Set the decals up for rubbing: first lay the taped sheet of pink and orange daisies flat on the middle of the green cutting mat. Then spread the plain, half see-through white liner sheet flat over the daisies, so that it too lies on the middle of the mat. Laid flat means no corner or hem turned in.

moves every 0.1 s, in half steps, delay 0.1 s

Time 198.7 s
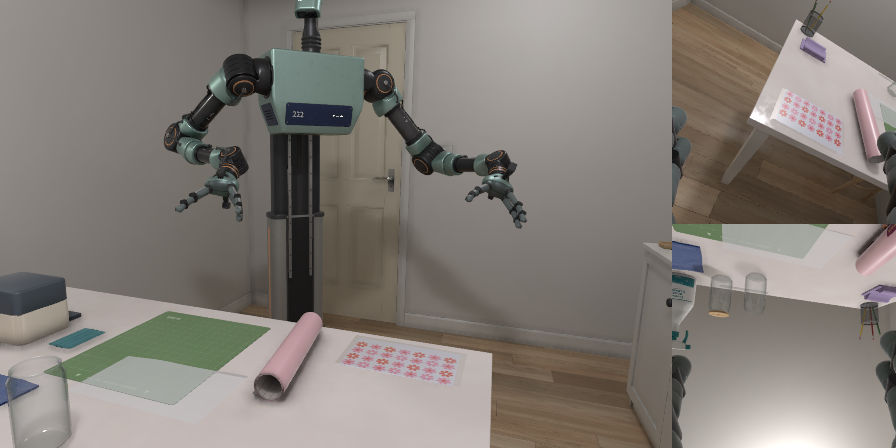C509 R422534520494549413600508497126t500425646i512574647m488574647e370489625 L607534539468547418409461512126t500575645i512426647m488426647e586503655

R498498502 L498498502
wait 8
R500498498t500501500i500499500m500499500
R502496488503502495500t500509500i500491500m500491500
R506492473507504491500t500506502i500497501m500497501
R512484449513506482500t500515504i500489503m500489503
R521476428518510475500t500503499i500496499m500496499 L498498498
R528468406521514468500t500506498i500491499m500491499
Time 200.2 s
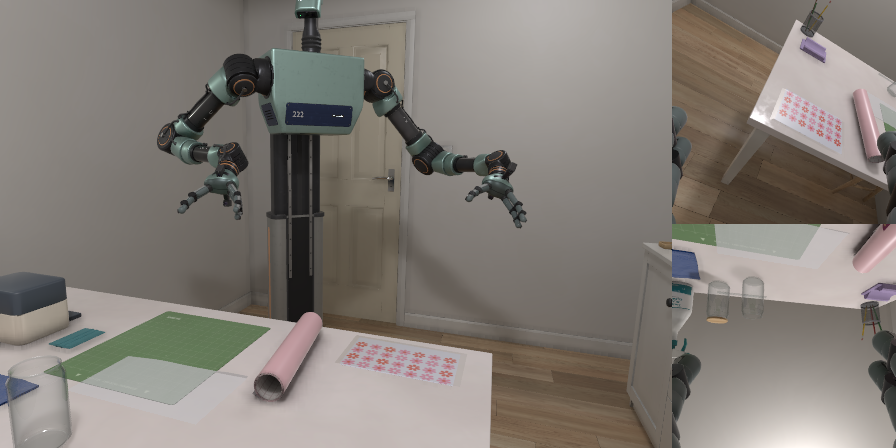C509 R424531512496555417600499494112t500436648i512565649m488565649e364489605 L607534539468547418409461512126t500575645i512426647m488426647e586503655

R534466397525518466500t500504497i500494498m500494498
R540464396523520464500t500506499i500491499m500491499
R547464399520520462500t500507499i500490499m500490499
R554464404518520463500t500507500i500489500m500489500
R560462405516522463500t500507500i500488497m500488497
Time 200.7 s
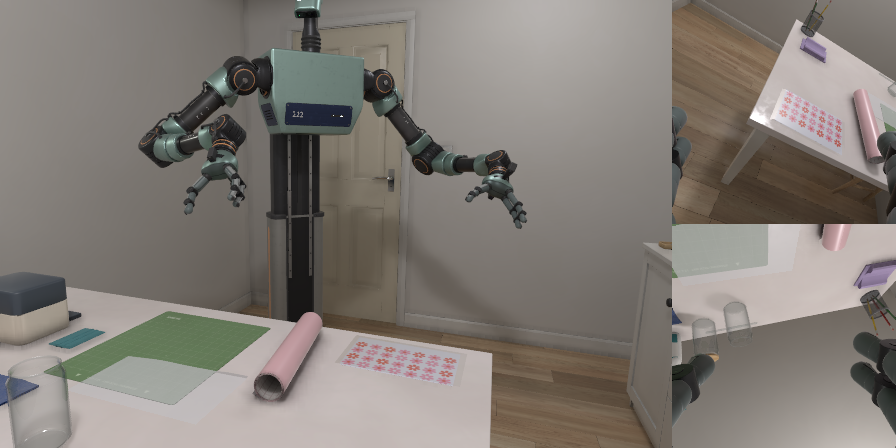C509 R434524485502571429592471475090t500444646i512552646m488552646e377500575 L607534538468547418409461512126t500575645i512426647m488426647e586503656

R568464408514524463500t500507500i500488492m500488492
R573466411510526464500t500507500i500487487m500487487
R578466419508528462500t500508497i500488487m500488487
R585466426510530460500t500508493i500490491m500490491
R590466439510532460500t500509490i500497496m500497496
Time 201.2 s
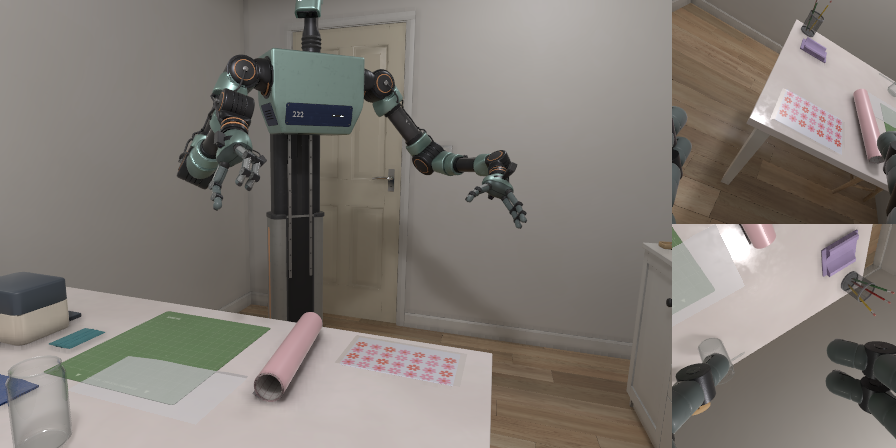C509 R454515461512576437569448450059t500456644i512532633m488532633e413509556 L607534538468547418409461512126t500575645i512426647m488426647e586502656

R595468448510534460500t500512487i500498499m500498499
R603470461513536457500t500511490i500498500m500498500
R605474475517536457500t500509495i500498499m500498499
R606476489521538456500t500503503i500493498m500493498
R604478502527538455500t500493504i500499500m500499500
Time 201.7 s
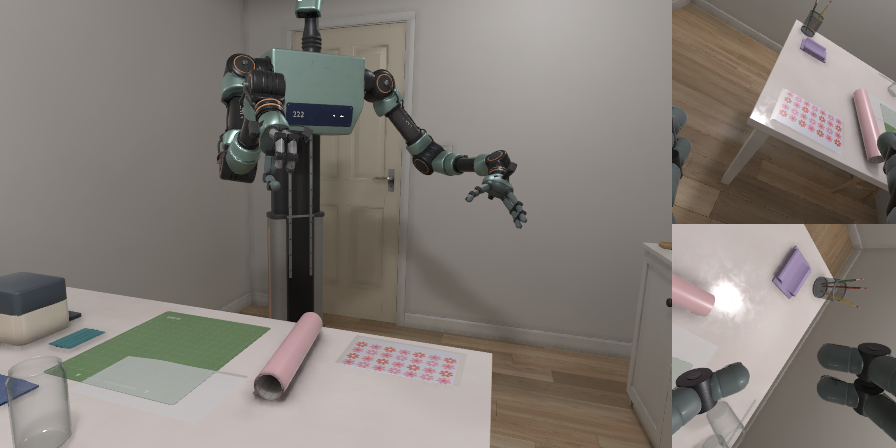C509 R481508450522578442527438426039t500471630i512527630m488527630e441503546 L607534539468547418409461512126t500575645i512426647m488426647e586502656

R594482517532536458500t500498499
R586486529536536462500t500507495i500499500m500499500
R581488536543534463500t500517491i500492497m500492497
R571488539545532466500t500504497i500497499m500497499
R561490539544528473500t500496501i500503501m500503501
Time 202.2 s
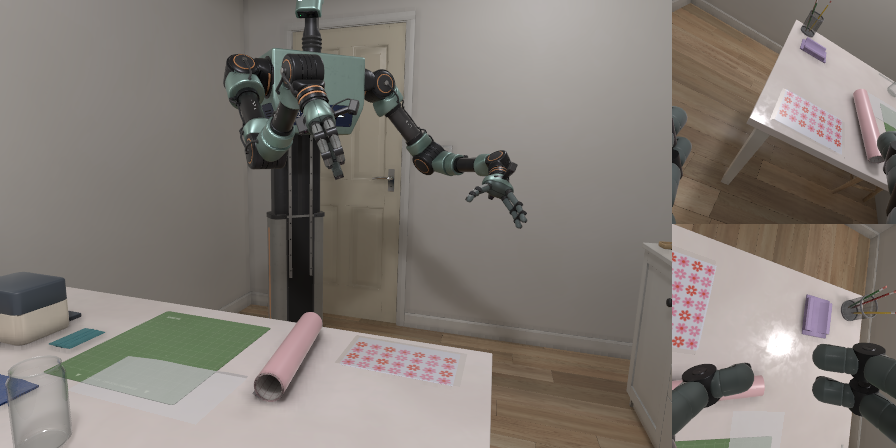C509 R505505456534585460481464409026t500479627i512522629m488522629e456494542 L607534539468547418409460512126t500575645i512426647m488426647e586502656

R548494537539522478500i500506502m500506502
R530496526528514485500
R517496518519510491500
R506496509509504494500
hold
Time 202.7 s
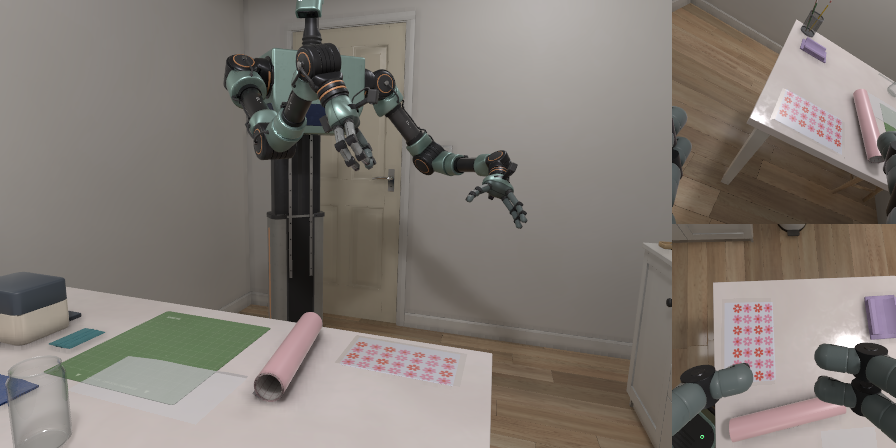C509 R516504464542588477463494407038t500472629i512527630m488527630e459490540 L607534539468547418409460512126t500575645i512426647m488426647e586502656

R496498501
R496498501500500500500
hold
R498502502 L498502502
R498510502e502510498 L498508502e499512496
R496518503e500520498 L496516501e499524496
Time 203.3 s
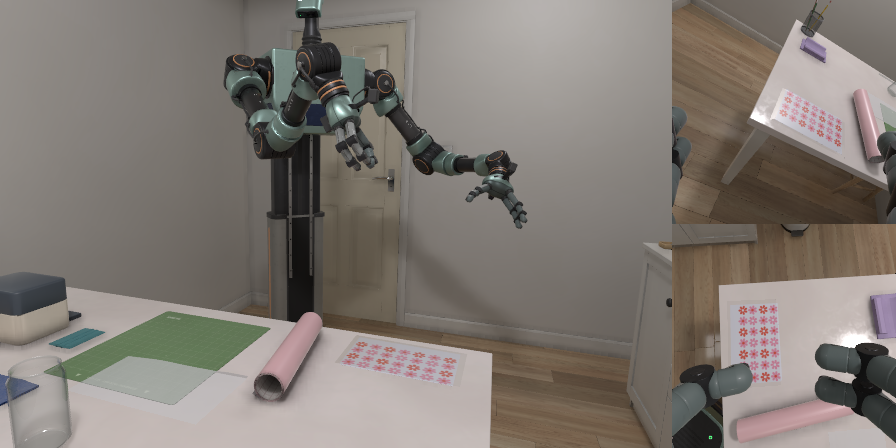C509 R516504464543588478463495407038t500472629i512527630m488527630e459490540 L608534539468547418409460512126t500575645i512426647m488426647e586503656

R496526501e500528498 L496526501e499532496
R498532500e500532498 L498532500e499536496
R498542500e500538498 L498540502e499542494
R496546503e500542500 L498546500e497546494
R496548503e498544500 L496550501e495548493
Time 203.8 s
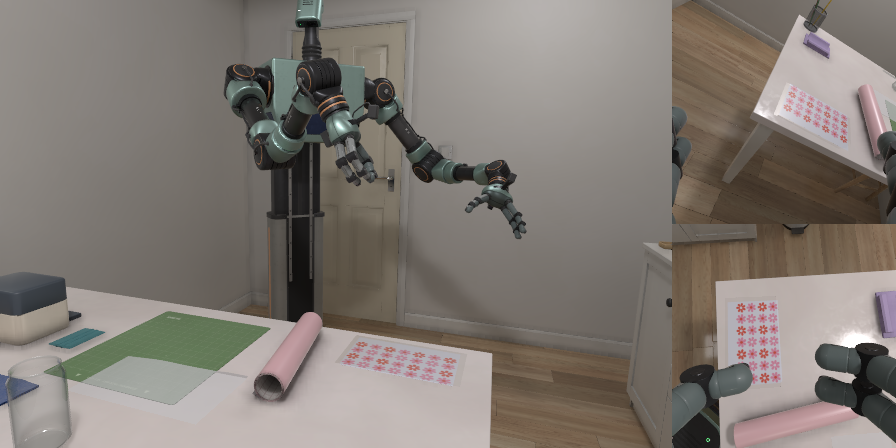C509 R516514464543588478463495407038t500472629i512527630m488527630e459500540 L607544539468547418409460512126t500575645i512426647m488426647e585513656

R496546501e500544500 L496546503e497546494
R496542501e500540498 L498540502e499544496
R496538503e500540498 L498538502e499542496
R498538502e502540498 L498538500e499542496
R498542502e502540498 L496540501e499546496
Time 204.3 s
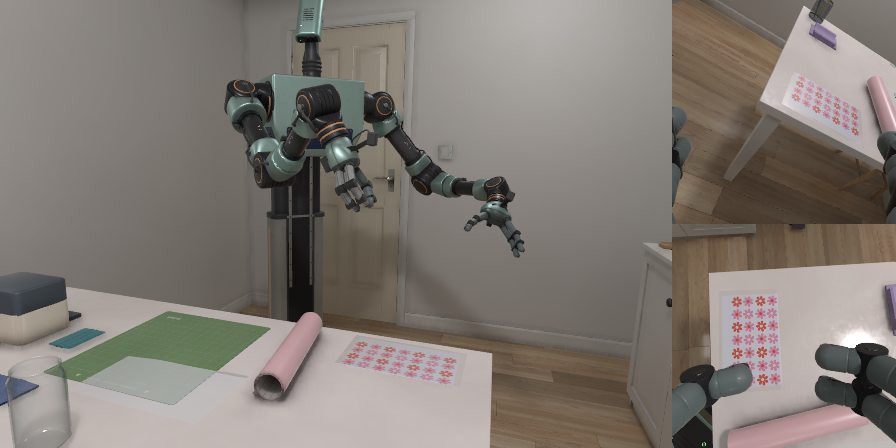C509 R516526464543588478463495407038t500472629i512527630m488527630e459512540 L607556539468547418409460512126t500575645i512426647m488426647e585524655

R498542500e500542498 L498542500e499546496
R496544501e500542498 L498544502e499546496
R496540501e500540498 L498540502e499544496
R496540503e500540498 L496538503e499544496
R498536502e502538498 L496536501e499542496
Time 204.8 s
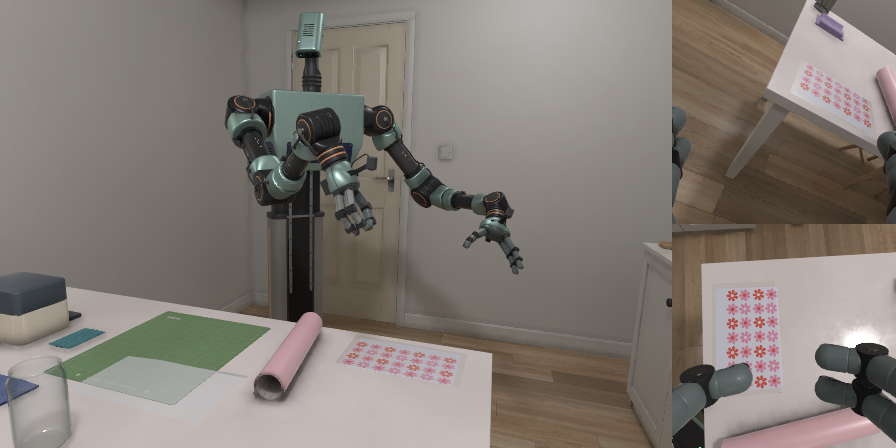C509 R516538464543588478463495407038t500472629i512527630m488527630e459523540 L607568539468547418409460512126t500575645i512426647m488426647e585536655

R498542502e500540500 L498540500e499544494
R498540500e500540498 L498540500e499544494
R496540501e500540498 L498540502e499544496
R496536501e500540498 L498536502e500542498
R498540502e500540500 L498538502e499544496
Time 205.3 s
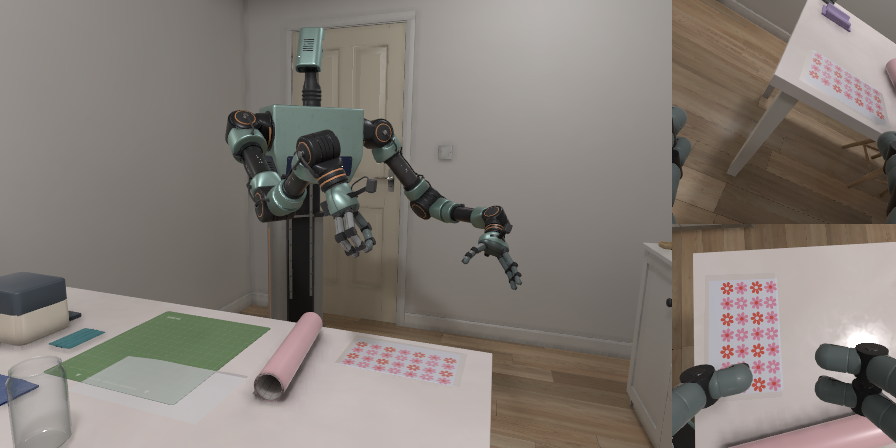C509 R516549464543588478463495407038t500472629i512527630m488527630e459534540 L607579539468547418409460512126t500575645i512426647m488426647e585547655

R498540502e502540498 L496538501e499544496
R498542502e500542498 L496542501e499546496
R496542501e500542498 L498542500e499546496
R498542500e500542498 L498542502e499544496
R498542500e500542498 L498540502e499544496
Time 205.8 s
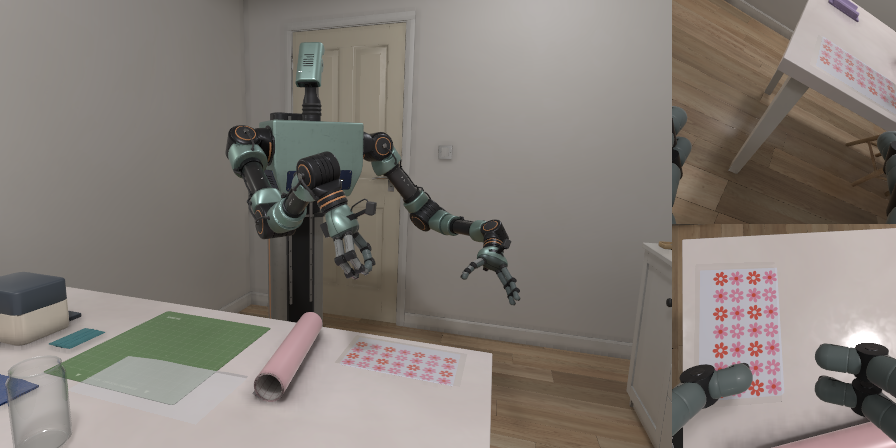C509 R516560464543588478463495407038t500472629i512527630m488527630e459546540 L607590539468547418409460512126t500575645i512426647m488426647e585559655

R498542502e500542500 L498540500e499544496
R496538503e500540498 L498538500e499544496
R496542503e500542498 L498542500e499546496
R498542500e500542498 L498542502e499546496
R498540500e500540498 L498540502e499544496
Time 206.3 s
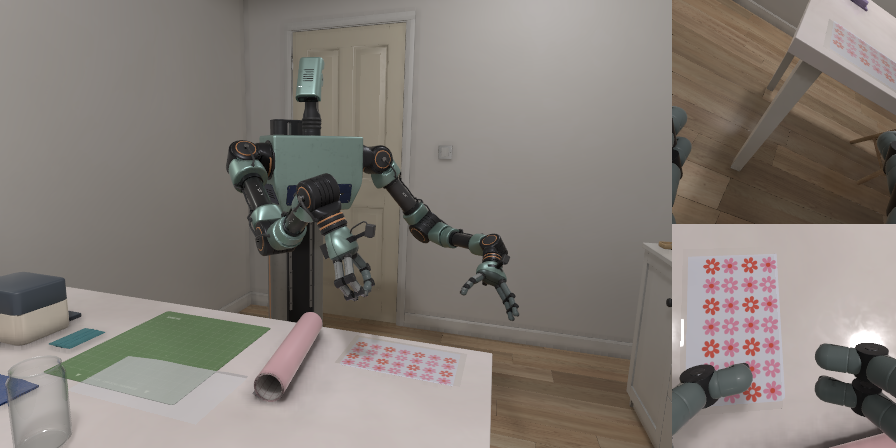C509 R516572464543588478463495407038t500472629i512527630m488527630e459557540 L607601539468547418409460512126t500575645i512426647m488426647e585570655

R498540500e500540498 L498540502e499544496
R498536502e500540498 L498536500e499542496
R498532502e502538498 L498532500e502542498
R498524500e501532496 L498524500e504536499
R498516500e501520496 L498516502e502524500
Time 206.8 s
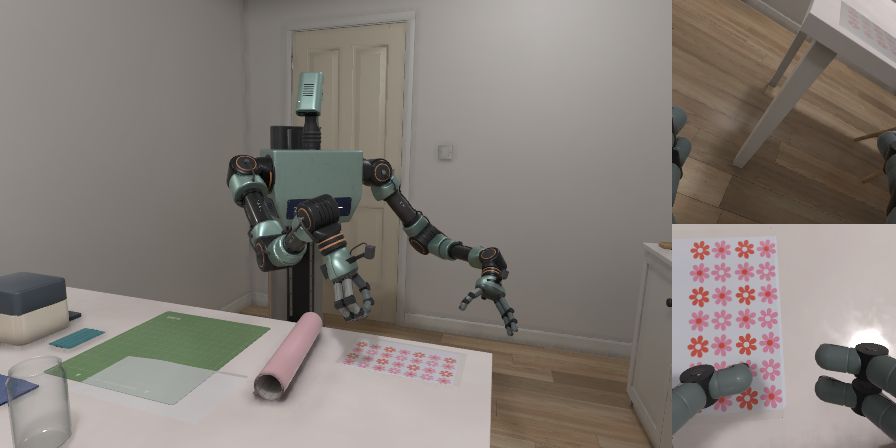C509 R516582464543588478463495407038t500472629i512527630m488527630e459568540 L607612539468547418409460512126t500575645i512426647m488426647e586581656

R496506501
hold
hold
hold
R500512502503500506500 L498500500
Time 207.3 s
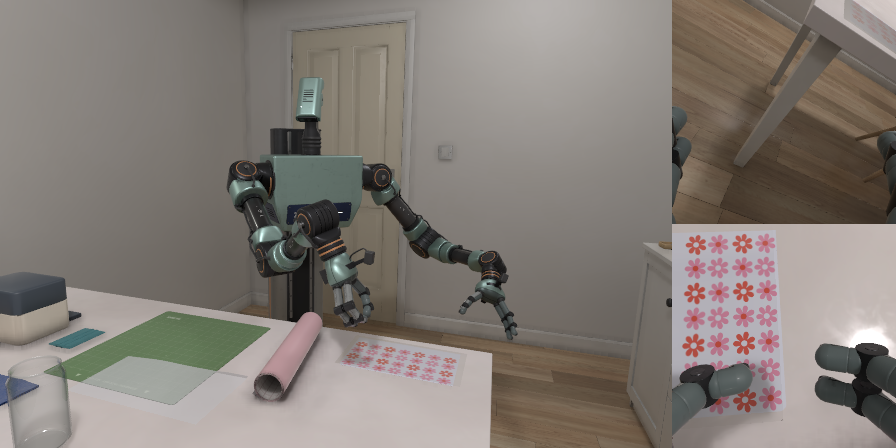C509 R516583464543588478463495407038t500472629i512527630m488527630e459569540 L607613539468547418409460512126t500575645i512426647m488426647e586582656

R501524504508502513500
R501536504511502520500 L498498500
R501546504515500528500
R501552508515500532500
R501552508515500532500
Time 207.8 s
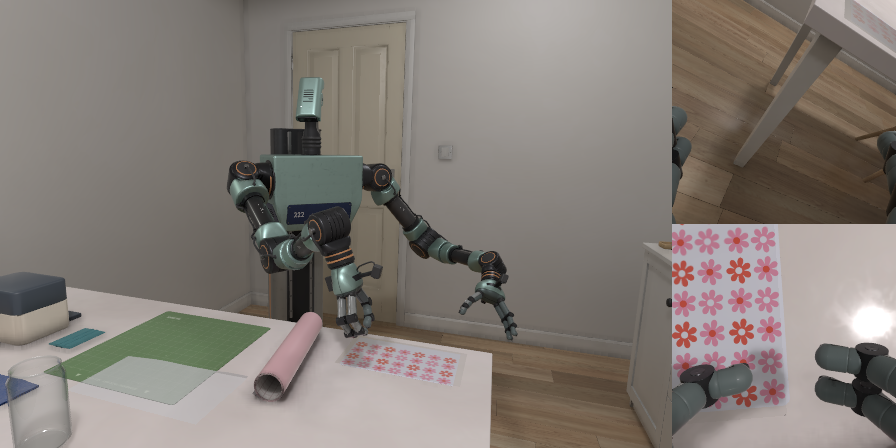C509 R516592465527595487463497407038t500472629i512527630m488527630e465562538 L607613539468547418409460512126t500575645i512426647m488426647e586582656

R501552506515502530500
R501548504514502526500
R499542506512500522500
R499536506509500517500
R499530506504500510500
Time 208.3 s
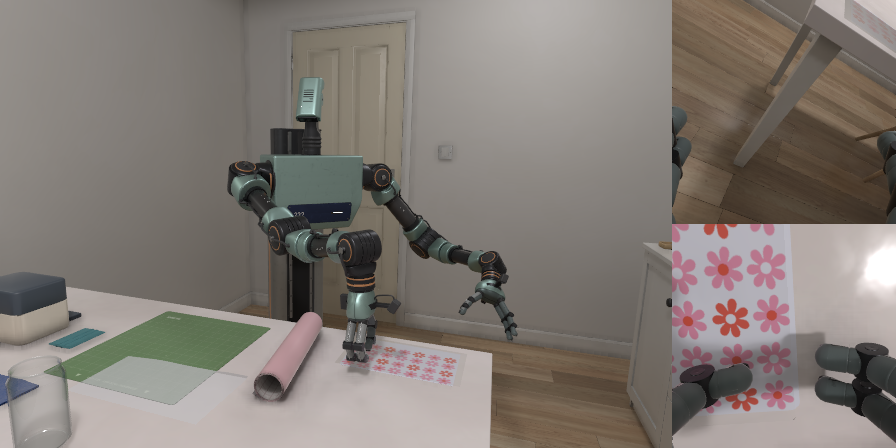C509 R516605466503600499463500407038t500472629i512527630m488527630e471546533 L607613539468547418409460512126t500575645i512426647m488426647e586582656

R497524505
R497518505500500500500
R494512503
hold
hold
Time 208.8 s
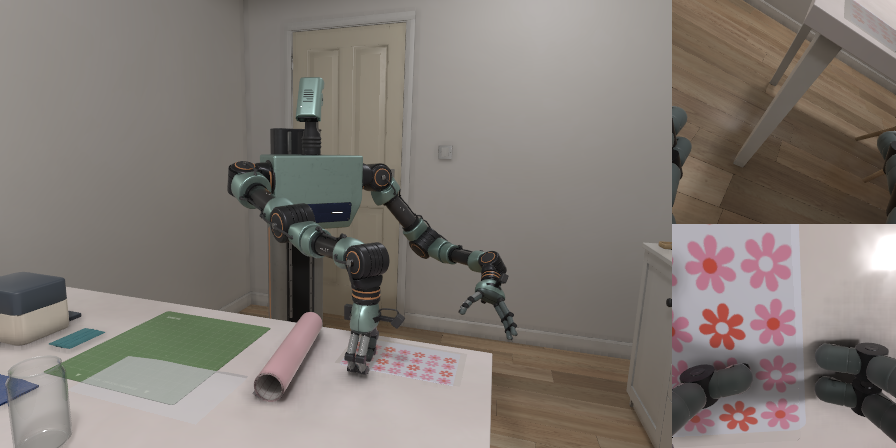C509 R517610466500600500462500407038t500472629i512527630m488527630e472543532 L607613539468547418409461512126t500575645i512426647m488426647e586582656

hold
R497506505
hold
R497506509t500500501i500501501m500501501
R498506512
R501508516
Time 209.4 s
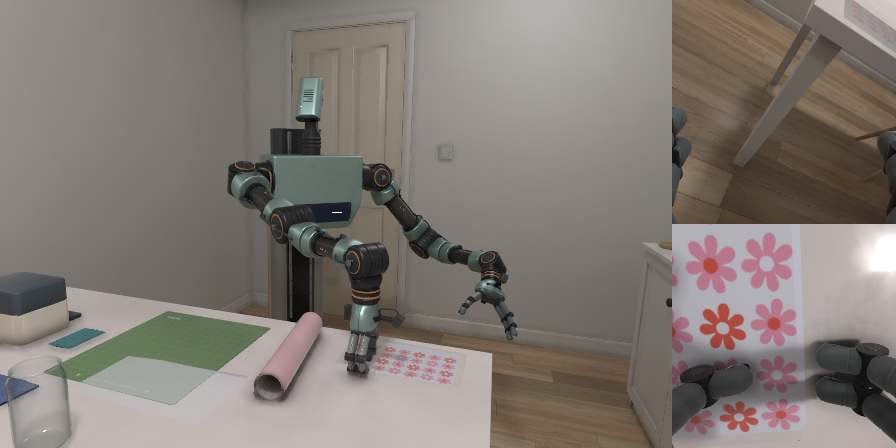C509 R517610467500600499462499407038t500472629i512527630m488527630e472545533 L607613539468547418409460512126t500575645i512426647m488426647e586582656

R503508520m500500501
R504508524
R504508524t500499502
R501508520 L498498500
R501508516t500498502i500499501m500499501
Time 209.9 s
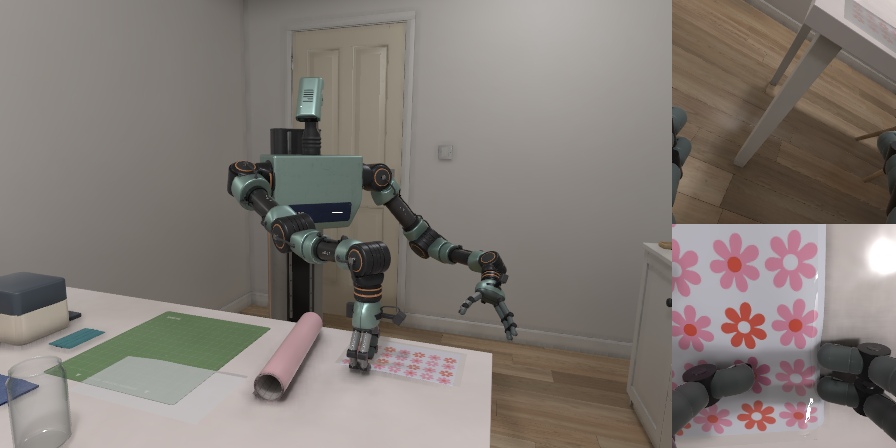C509 R518610470500600499462499407038t500474629i512528631m488528631e472551536 L607613539468547418409460512126t500575645i512426647m488426647e586582656

R500508514
Rm500498501
Rt500497501i500498500
Rt500496501i500497500m500497500
Rt500498501i500498500m500498500
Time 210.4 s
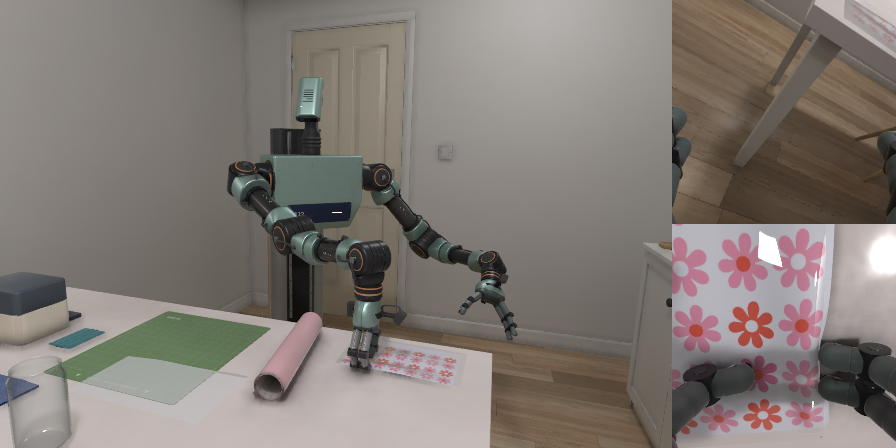C509 R518610470500600499462499407039t500472630i512528631m488529631e472552536 L607613539468547418409460512126t500575645i512426647m488426647e586582656

Rt500501499i500497499m500497499
R497508509t500504498i500496498m500496498
Rt500505498i500495498m500495498
hold
R497502505m500497500
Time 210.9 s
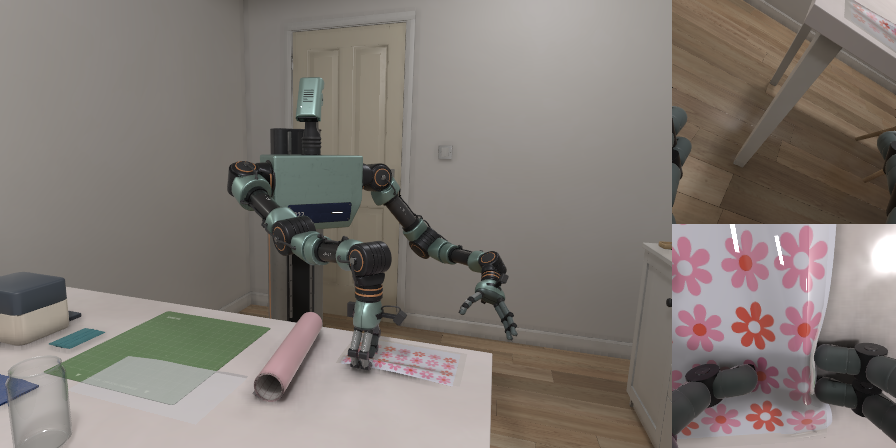C509 R518610471500600499462500407032t500476628i512525629m488526629e472552537 L607613539468547418409460512126t500575645i512426647m488426647e586582656

R497500505t500502500m500497500
R497498505i500497500
Rt500502500m500497500
R499496504t500502500i500497500m500497500
Rt500502500i500497500m500497500
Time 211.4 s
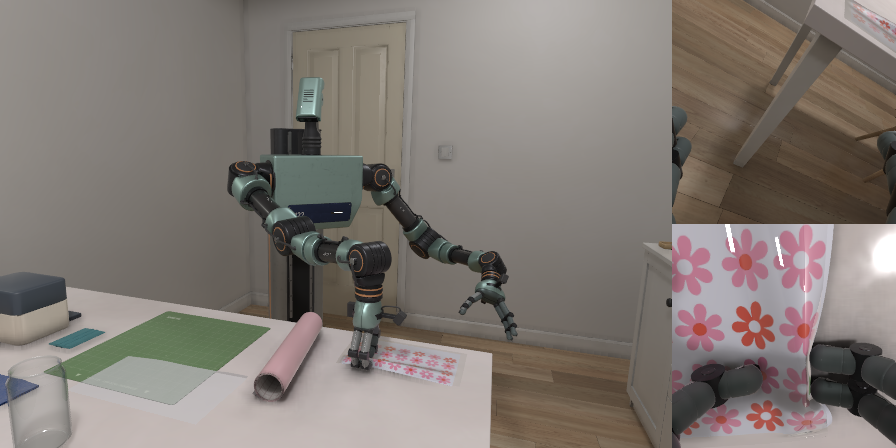C509 R518610471500600500462500407027t500479628i512523629m488523629e472552537 L607613539468547418409460512126t500575645i512426647m488426647e586582656

R496494503t500502500i500497500m500497500
R496494503t500502500i500497500m500497500
R496494503t500502500m500497500
Rt500502499i500497499m500497499
R496494503t500502499i500497499m500496499
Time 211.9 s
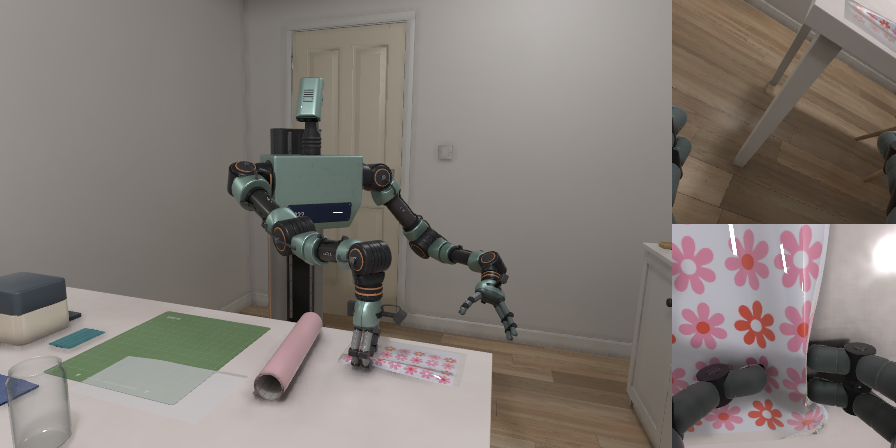C509 R518609471500600500462500407022t500482628i512520630m488520630e472552537 L607613539468547418409460512126t500575645i512426647m488426647e586582656

Rt500502499i500497499
Rt500500502i500498501m500498501
Rt500502502i500497501m500496501
Rt500502502i500496501
Rt500503501i500495500m500495500
R498498502t500503501i500495500m500495500
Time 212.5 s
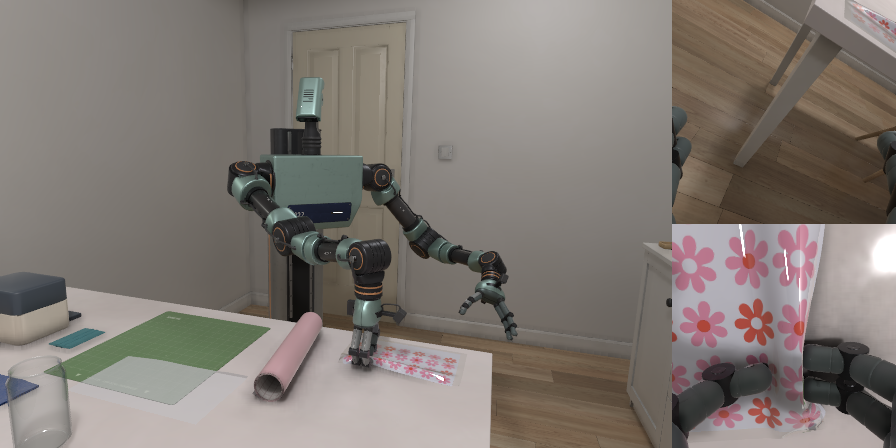C509 R518609471500600500462500407015t500485629i512516631m488516631e472552537 L607613539468547418409460512126t500575645i512426647m488426647e586582656

Ri500495500m500495500
Rt500503500i500495500m500495500
Rt500499499i500499499m500499499
Rt500502498i500498498m500497498
Rt500504498i500496498m500496498
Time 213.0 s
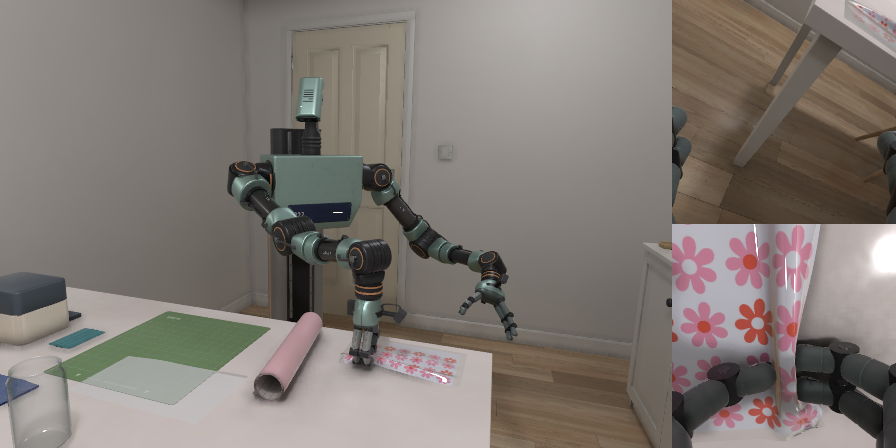C509 R518609471500600500462500407010t500486629i512513630m488513631e472552537 L607613539468547418409460512126t500575645i512426647m488426647e586582656

Rt500505498i500495498m500495498
Rt500504498
Rt500503498m500496499
Rt500503498i500497499
hold
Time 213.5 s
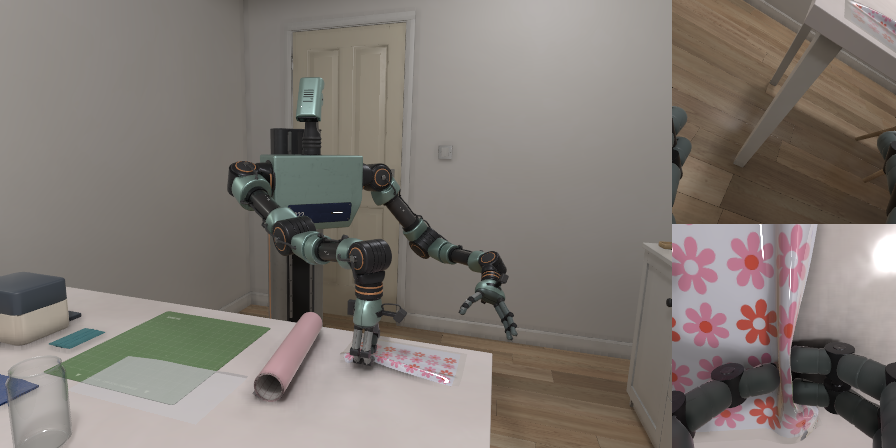C509 R518609471500600500462500407002t500489628i512509629m488509629e472552537 L607613539468547418409460512126t500575645i512426647m488426647e586582656

Rt500503498
Rt500504499i500497500m500498499
hold
Rm500497499
R494496503
R492496503t500502499m500498500
Ri500499500m500499500
hold
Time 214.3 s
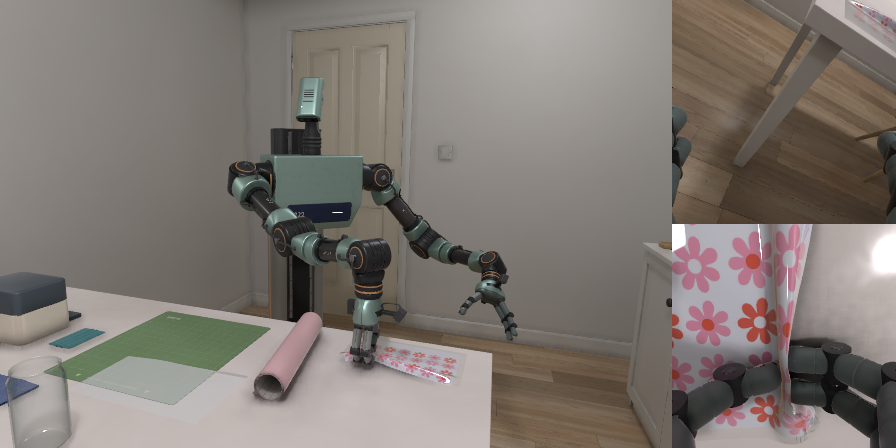C509 R518609472500600500462500407001t500490629i512508630m488508630e472553537 L607613539468547418409460512126t500575645i512426647m488426647e586582656

Rt500501500
hold
Rt500502499
Ri500498499m500498499
Rt500503498
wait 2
R494496503
R496492503
R496484503500500498500
R496478503
R497474505499500496500
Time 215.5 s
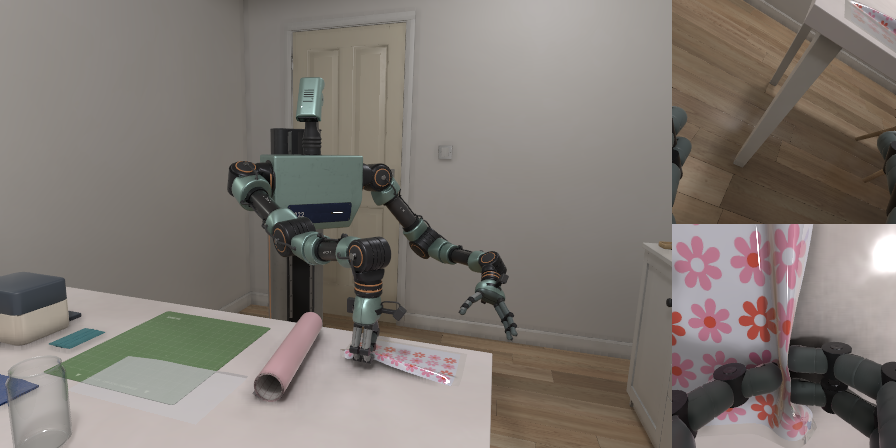C509 R518607472501600500462500407000t500490629i512508630m488508630e472554537 L607613539468547418409460512126t500575645i512426647m488426647e586582656

R499468506497500494500
R501466508497500492500t500502499
R504466510497500492500
R504466514496500488500
R507464517494500487500
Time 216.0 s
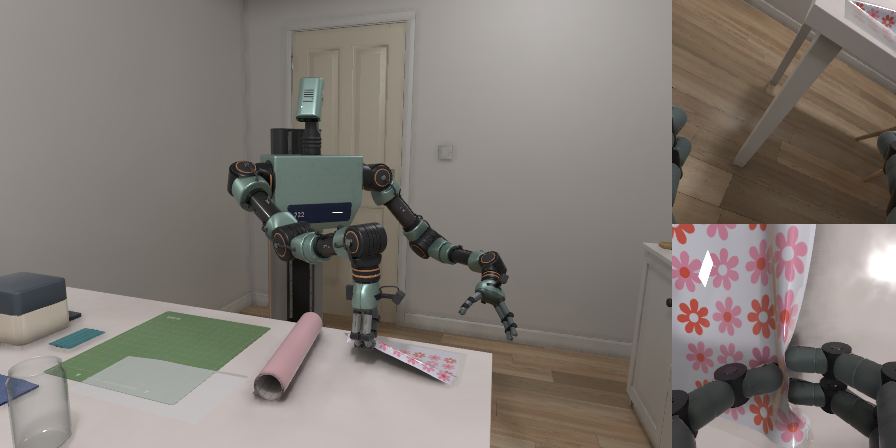C509 R520599473507600497462500407000t500491629i512508630m488507630e472558540 L607613539468547418409460512126t500575645i512426647m488426647e586582656

R511466518494500485500
R515466518496500485500
R517466518496500485500
R517468518494500487500
R517470516494500487500
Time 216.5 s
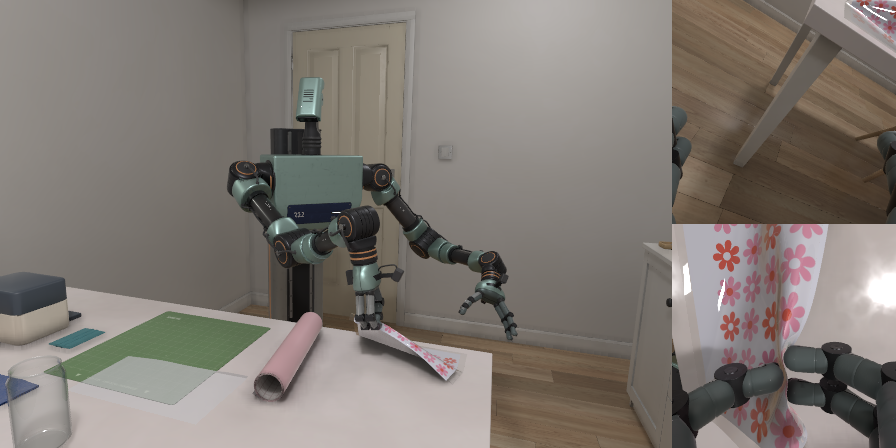C509 R524590477520598492462500407000t500491628i512508630m488507630e473563545 L607613539468547418409460512126t500575645i512426647m488426647e586582656

R516474514496500488500
R512480510496500490500t500502499
R505486507
hold
R498496502500498498500
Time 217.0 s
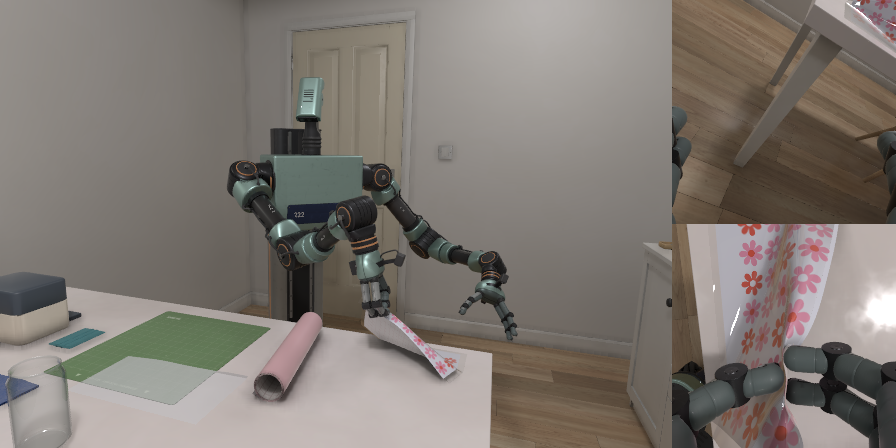C509 R528586480527596489462500407000t500491628i512508630m488507629e474565547 L607613539468547418409460512126t500575645i512426647m488426647e586582656

hold
hold
hold
R498496500 L498494502
R498490500e499490496 L498490502e499494496
R496482501e500482498 L498482500e499486496
